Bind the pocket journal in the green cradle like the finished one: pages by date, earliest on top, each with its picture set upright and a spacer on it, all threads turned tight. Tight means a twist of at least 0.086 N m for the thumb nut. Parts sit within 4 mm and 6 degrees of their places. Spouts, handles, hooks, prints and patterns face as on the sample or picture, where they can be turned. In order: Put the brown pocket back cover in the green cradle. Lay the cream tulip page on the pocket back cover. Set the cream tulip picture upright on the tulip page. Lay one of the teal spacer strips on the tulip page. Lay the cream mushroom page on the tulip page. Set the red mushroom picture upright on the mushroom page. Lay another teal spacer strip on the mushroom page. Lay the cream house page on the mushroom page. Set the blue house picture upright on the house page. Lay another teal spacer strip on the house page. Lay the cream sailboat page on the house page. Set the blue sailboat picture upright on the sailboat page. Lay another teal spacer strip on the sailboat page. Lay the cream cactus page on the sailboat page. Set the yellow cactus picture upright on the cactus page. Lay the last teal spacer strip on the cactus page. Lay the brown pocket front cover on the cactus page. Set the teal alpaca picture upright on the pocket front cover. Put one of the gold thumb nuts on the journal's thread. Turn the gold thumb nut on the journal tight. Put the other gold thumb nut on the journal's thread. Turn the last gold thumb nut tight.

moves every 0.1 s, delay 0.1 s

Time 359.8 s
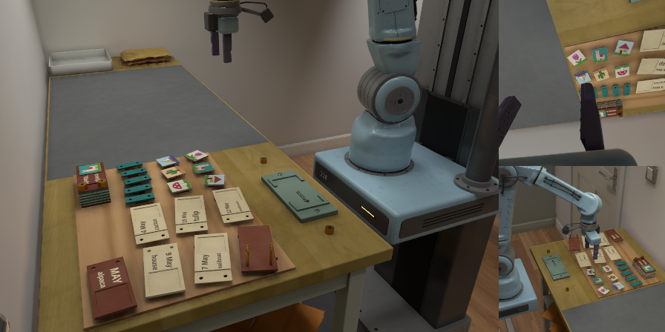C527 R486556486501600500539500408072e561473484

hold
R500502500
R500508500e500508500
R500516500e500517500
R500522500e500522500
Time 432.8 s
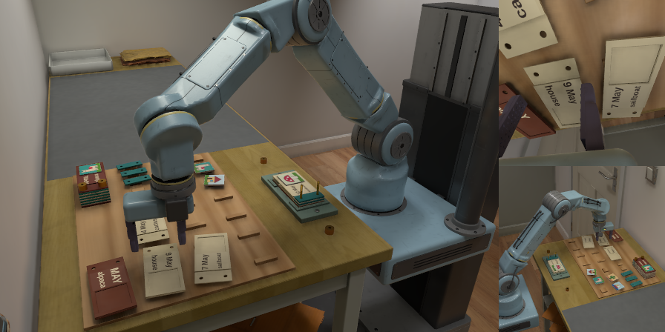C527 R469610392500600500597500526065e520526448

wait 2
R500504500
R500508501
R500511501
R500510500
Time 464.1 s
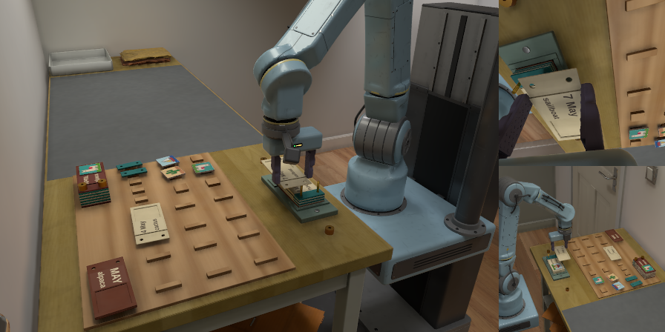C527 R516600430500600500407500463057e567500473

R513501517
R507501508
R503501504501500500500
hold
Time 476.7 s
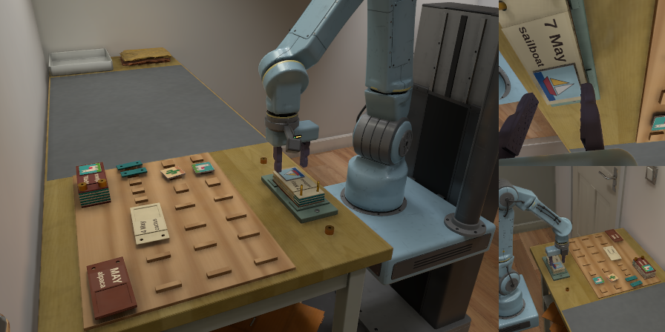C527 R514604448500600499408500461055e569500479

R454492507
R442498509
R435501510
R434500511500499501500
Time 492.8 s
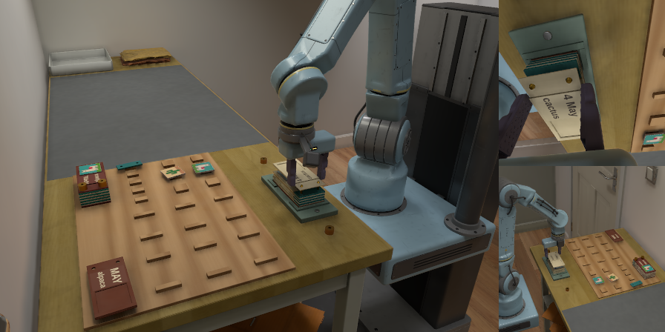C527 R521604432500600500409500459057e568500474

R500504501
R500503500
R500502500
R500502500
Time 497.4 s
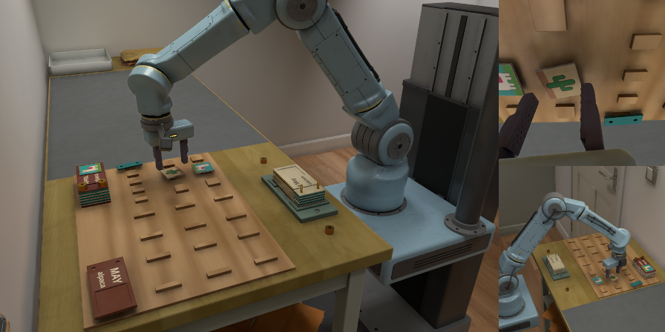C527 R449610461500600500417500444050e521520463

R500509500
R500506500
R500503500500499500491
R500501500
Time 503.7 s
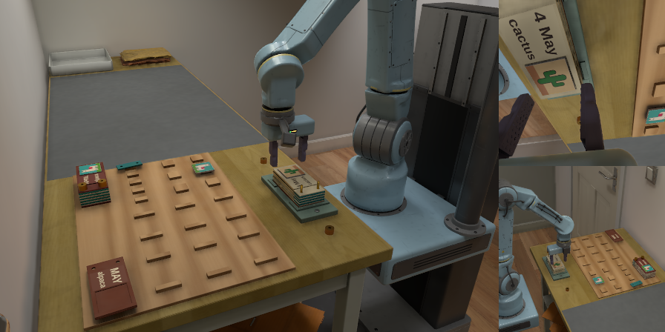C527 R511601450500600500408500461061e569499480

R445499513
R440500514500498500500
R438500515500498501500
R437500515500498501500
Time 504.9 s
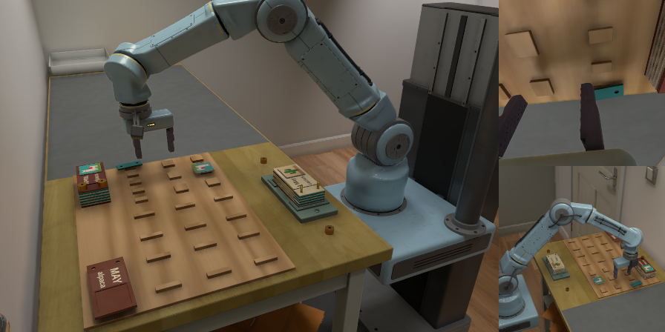C527 R434606467501600500412500453064e513525464

R466508507500499501500
R479504504
R489501502
R495501500
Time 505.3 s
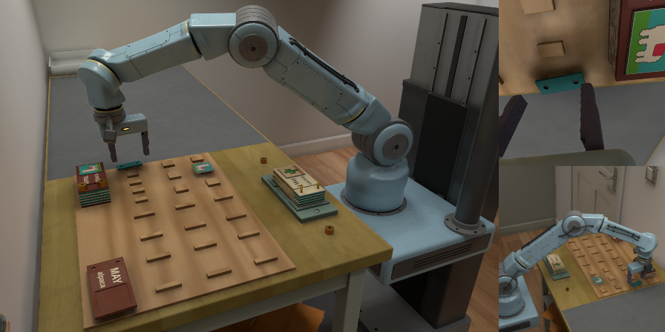C527 R420609470500600500412500452064e500538467

R498501500
hold
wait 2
R501504500500499500500
R501508500
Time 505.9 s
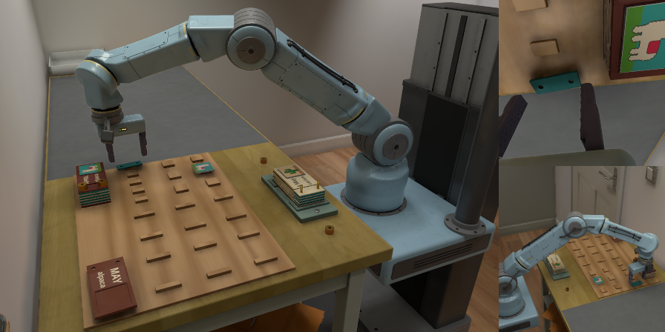C527 R420610470500600500412500453064e499539467

R501510499
R500510499
R500507500
R500504501500500500491
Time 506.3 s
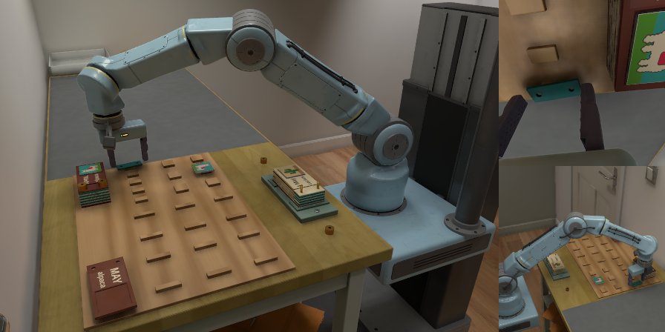C527 R420613470500600500412500452064e499540467

R500501500
hold
hold
R500499500500500500496
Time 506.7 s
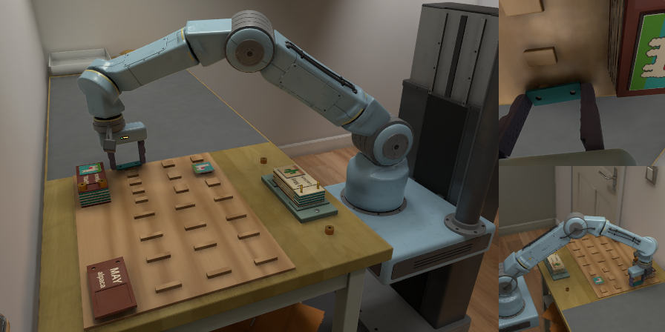C527 R420615470500600500412500452058e499540466

R500494500
R502486500
R510473497
R519465492
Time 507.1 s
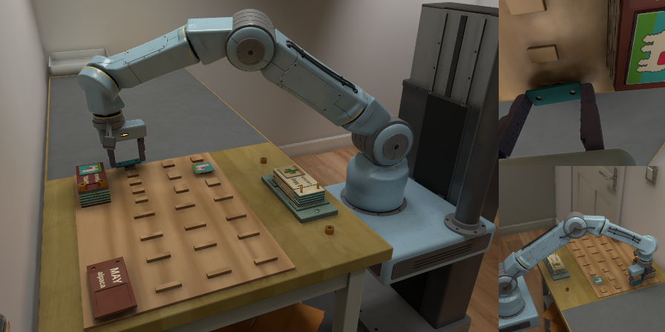C527 R421610470500600500412500452058e501537466

R534470486500501500500
R546480482
R554490479500502499500
R556498478500502499500
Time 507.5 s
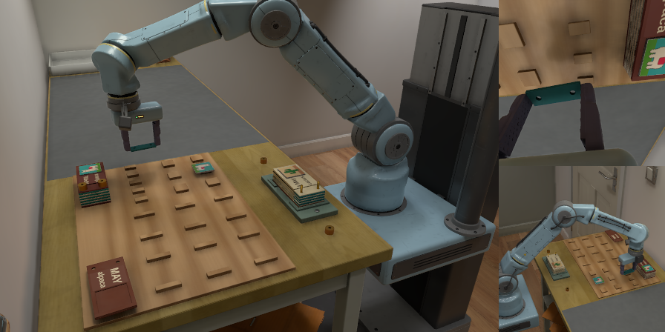C527 R434599464499600500412499452058e513526464

R557501477500502499500
R558500477
R558500477500502500500
R558500477500502500500
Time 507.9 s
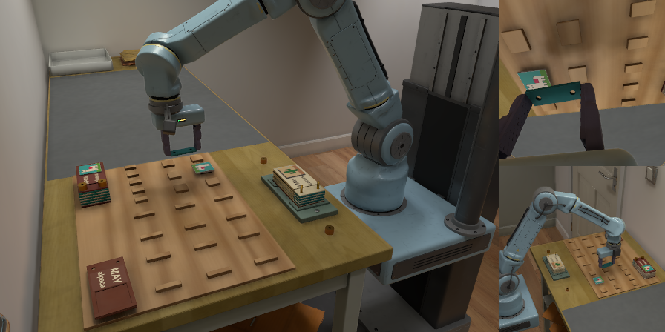C527 R462599454500600500411500455058e538510462

R558500477500502499500
R558501476
R557501476500502499500
R557502477
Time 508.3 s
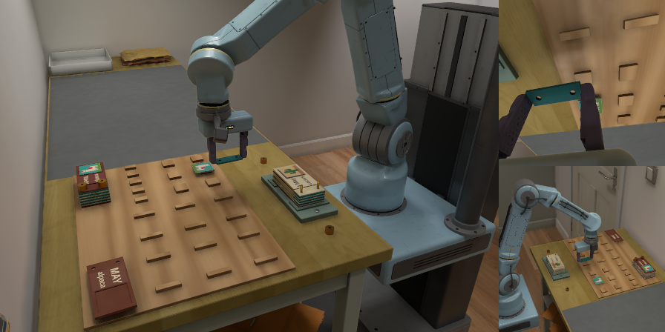C527 R487599444500600500409500458058e555503466

R557502477500502500500
R556501478
R547501481500501499500
R537501485500501499500
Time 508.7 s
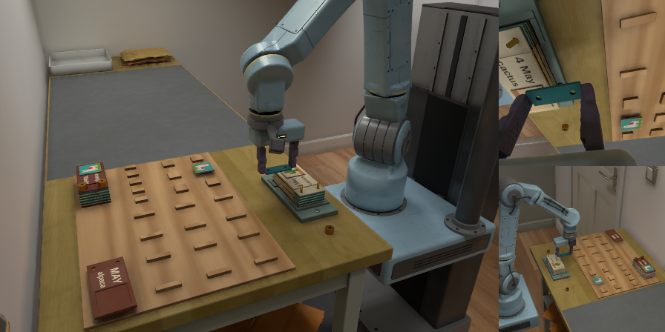C527 R509599435499600500408499460058e565501472

R524501490
R514500494
R506500497
R503500499
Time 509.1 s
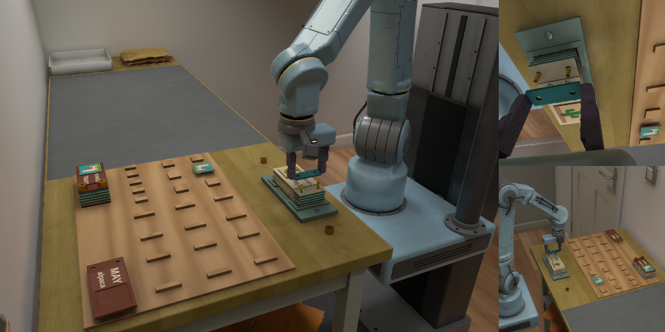C527 R521600431500600500408500461058e570500475

hold
hold
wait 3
R500500499
R501502498
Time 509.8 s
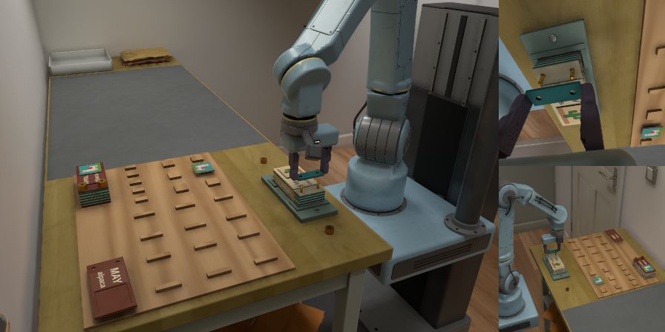C527 R522600431500600500408500461058e570500476

R501503497
R501503498
R501503498
R501503497
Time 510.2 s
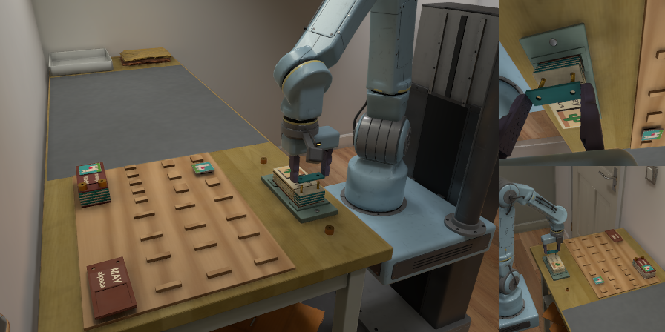C527 R522601430500600500408500461058e569500475

R501503497
R500503499
R500503500
R500503500
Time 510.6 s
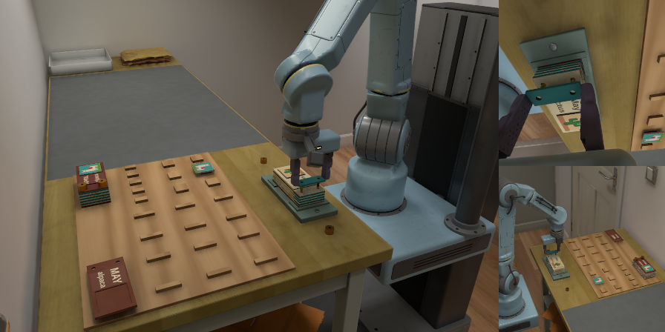C527 R522602429500600500408500461058e569500473

hold
R500501500
R500502500
R500504500
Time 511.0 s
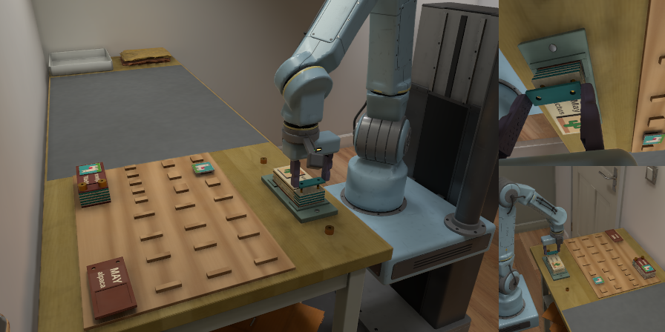C527 R522603429500600500408500461058e568500473

R500505500
R500505500
R500504500
R500503500
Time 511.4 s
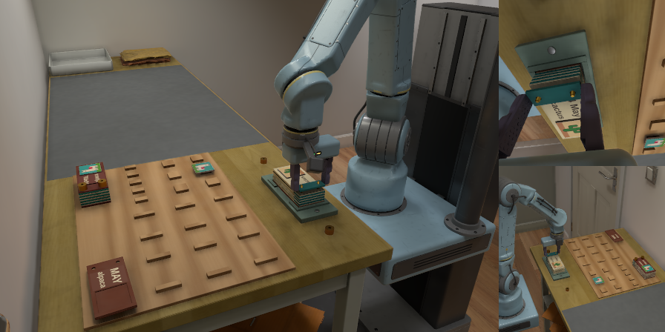C527 R522605429500600500408500461058e568500471

R500502500
R500502500
R500502500
R500503500
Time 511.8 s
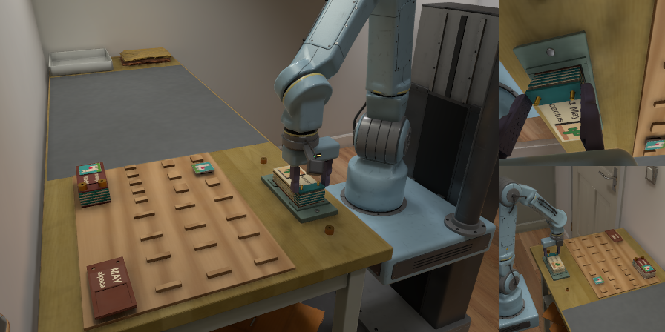C527 R522606429500600500408500461058e567500471

hold
R500501500
hold
hold
R500500500500501500510
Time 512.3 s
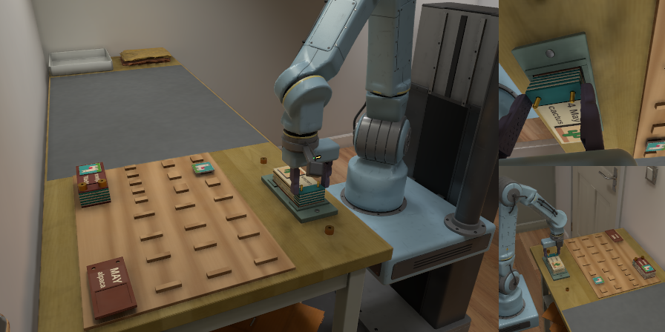C527 R522607429500600500408500461058e567501470

R500500500500501500507
R500500500500500500500
hold
R500496500
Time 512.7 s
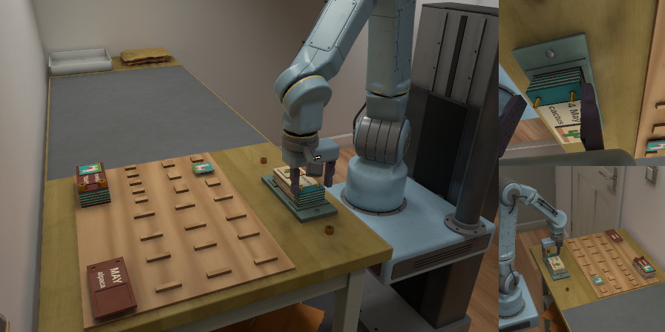C527 R522607429500600500408500461065e567501470

R499490500
R498484500500499500500
R497483499500498500500
R493487496500492500500
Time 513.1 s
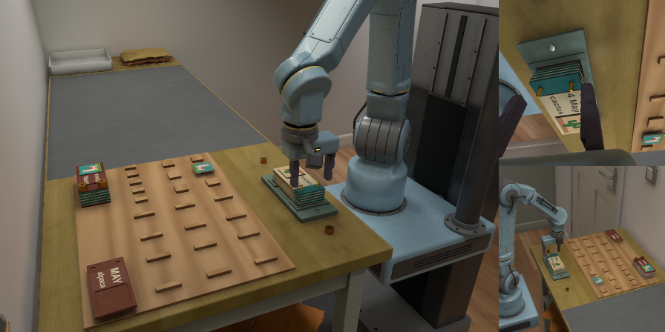C527 R521601429500600500408500460065e569500474

R485494490500482500500
R477499485500471500500
R470500481500463500500
R467500480500459500500
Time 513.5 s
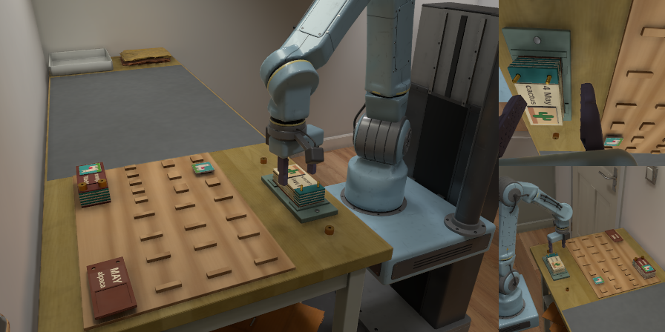C527 R514599424500600500426500433065e566501469

R465500479500457501500
R466500479500456501500
R465500478500455501500
R463500477500453501500
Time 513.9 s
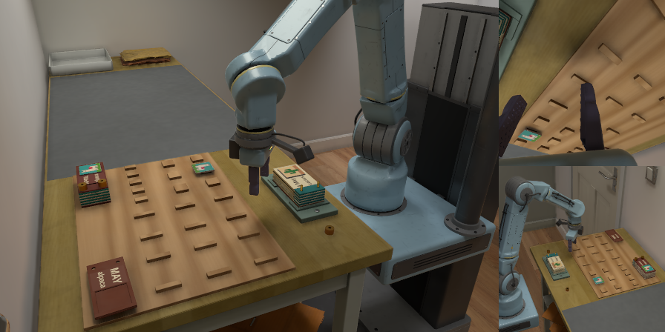C527 R497599413500600500490500401065e552506457

R462500477500453501500
R462501477501452500500
R461503476501451500500
R461506475500450501500
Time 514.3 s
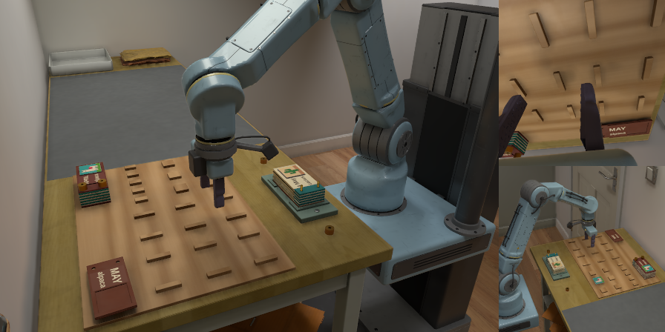C527 R483600404501600501550500413065e542512452

R461509476499451501500
R460512475500450500500
R460514475500451500500
R462514476500452501500
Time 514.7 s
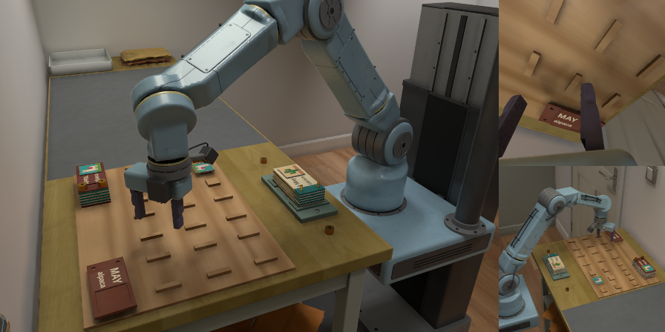C527 R466604393501600500595500470065e525523446

R466512479500456501500
R471510481500462500500
R479506486500472500500
R487504492500483501500
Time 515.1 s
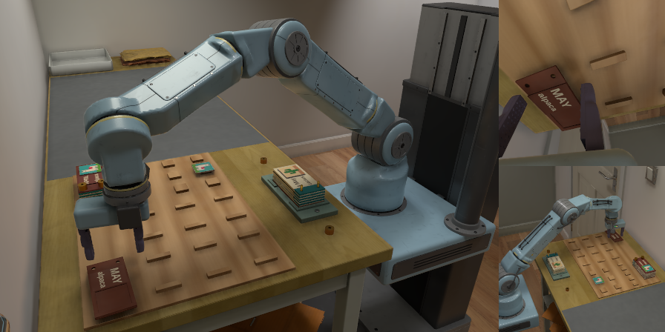C527 R451609384501600500594499534065e509542439

R493501496499491501500
R497501498500496500500
R499500499500499500500
hold
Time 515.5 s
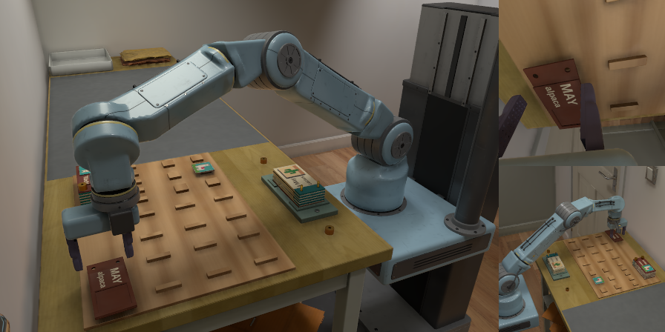C527 R449610383500600500591500542065e508544439

R500500500
hold
hold
R500502500
R499506500
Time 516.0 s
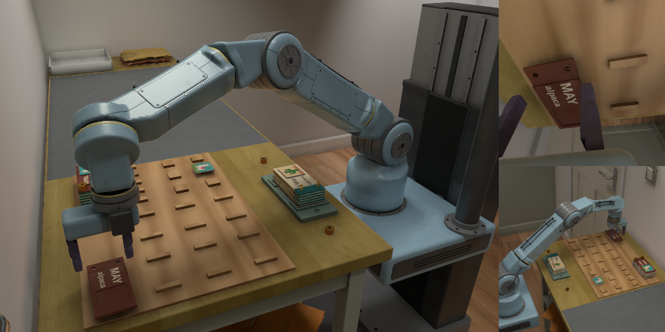C527 R449610383500600500591500542065e508544439

R499510500
R500511500
R500508500
R500505500500500500490
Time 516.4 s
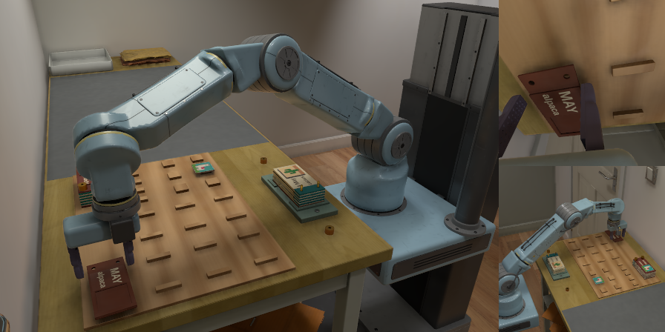C527 R449614383500600500591500542065e507545438

R500503500
hold
hold
R500500500500500500495
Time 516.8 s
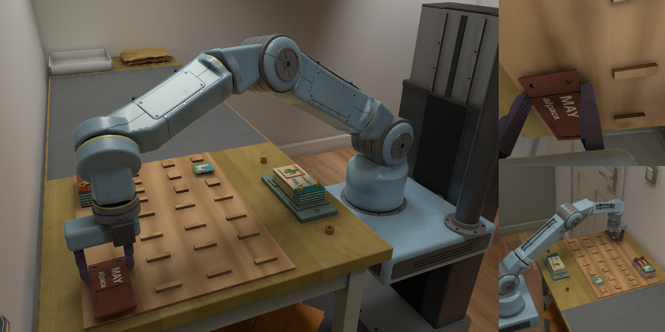C527 R449615383500600500591500542058e507545438

R500495500
R501488501500501500500
R505476504500506500500
R512465508500515500500
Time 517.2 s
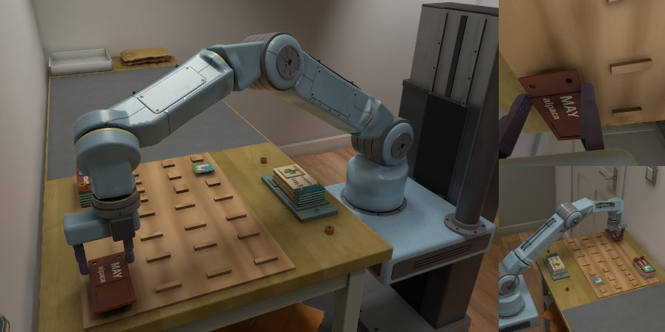C527 R449611383500600500592500540057e507544439

R521466515500526500500
R529478521500536500500
R533490524500542500500
R535496525500545500500
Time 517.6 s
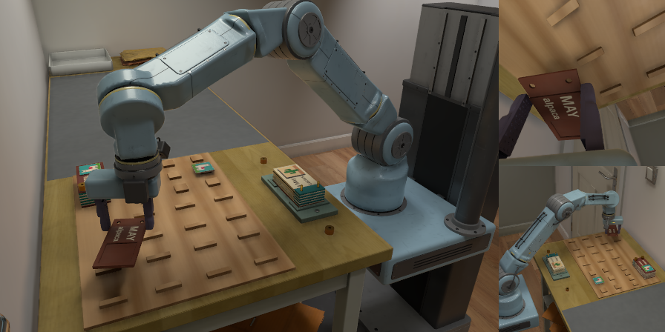C527 R461599392500600500599500490057e520527445

R536499526500546499500
R537500527499548499500
R538500526499548500500
R539500527500549500500
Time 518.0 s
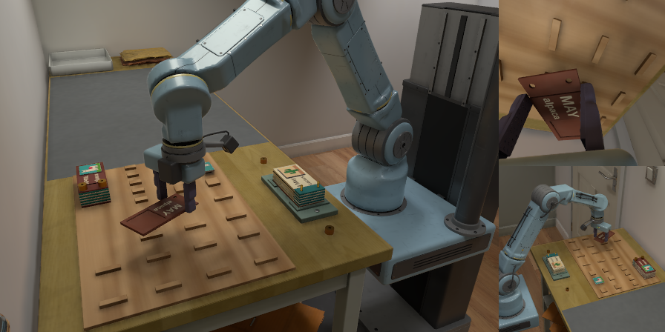C527 R477599403500600499569500427057e535515452

R539500528500551499500
R539500528500550499500
R538501527500549499500
R537501526500548499500
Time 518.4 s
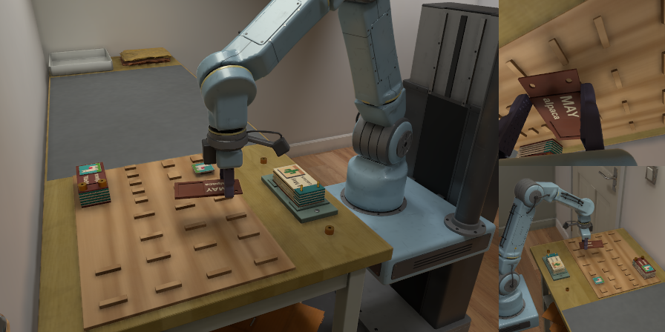C527 R492599414500600499510499401057e547508457

R536501526500546499500
R535502525500545499500
R534502524500545499500
R532501523500542499500
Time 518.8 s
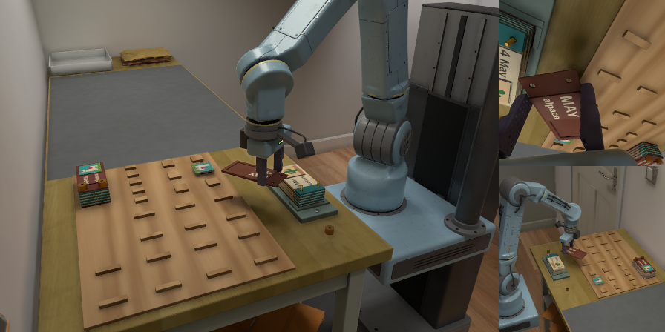C527 R507599426500600499444499417057e560502466

R529501521501538500500
R523501516501530500500
R514500510500518499500
R507500506500509499500
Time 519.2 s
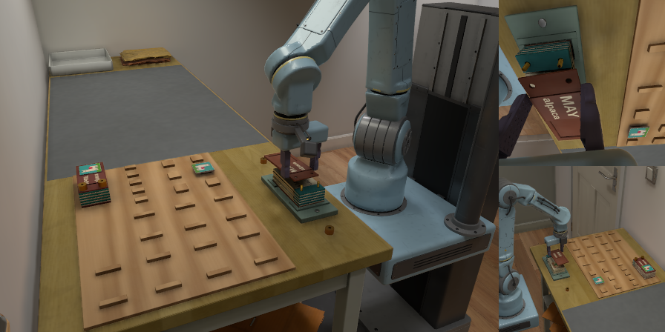C527 R518600434500600500411500455057e569500475

R503500502500505500500
R502500500
hold
R500500500
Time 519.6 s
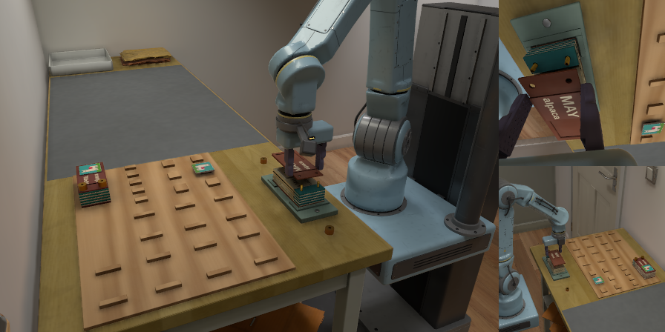C527 R520600435500600500408500460057e570500477

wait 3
R500501499
R501502498
R502503497500499500500
R502503497
R502503496500499500500
